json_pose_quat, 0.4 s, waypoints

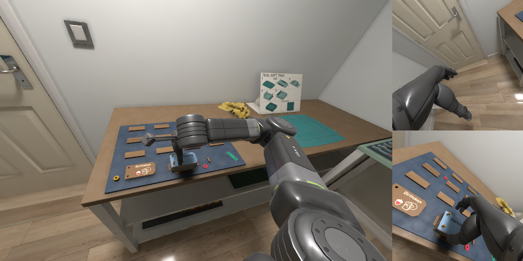R 440 -238 84, 1 -3 -100, 93 -37 2, 69, tips 15 4 124, 24 88 125, 6 89 125, -10 41 64, -21 39 58. L 404 449 289, 0 0 -100, -100 0 0, 96, tips 15 12 123, 21 -106 124, 4 -106 125, -13 -107 122, -28 -104 102. Base. Head -38 30. Camera 151 -55 469, 59 -53 -61, -60 -79 11
{"right": {"position": [0.440, -0.238, 0.084], "rotation": [0.014, 0.828, 0.560, -0.005], "gripper": 0.069, "thumb": [0.015, 0.004, 0.124], "index": [0.024, 0.088, 0.125], "middle": [0.006, 0.089, 0.125], "ring": [-0.010, 0.041, 0.064], "little": [-0.021, 0.039, 0.058]}, "left": {"position": [0.404, 0.449, 0.289], "rotation": [0.001, 0.707, -0.707, 0.000], "gripper": 0.096, "thumb": [0.015, 0.012, 0.123], "index": [0.021, -0.106, 0.124], "middle": [0.004, -0.106, 0.125], "ring": [-0.013, -0.107, 0.122], "little": [-0.028, -0.104, 0.102]}, "base": [0.000, 0.000, 0.000], "head": [-0.658, 0.527]}

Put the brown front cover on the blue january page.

{"right": {"position": [0.490, -0.115, 0.068], "rotation": [0.006, 0.823, 0.568, 0.004], "thumb": [0.015, 0.005, 0.124], "ring": [-0.010, 0.040, 0.066], "little": [-0.021, 0.039, 0.060]}, "left": {"position": [0.405, 0.451, 0.288], "rotation": [0.002, 0.707, -0.707, 0.000]}}
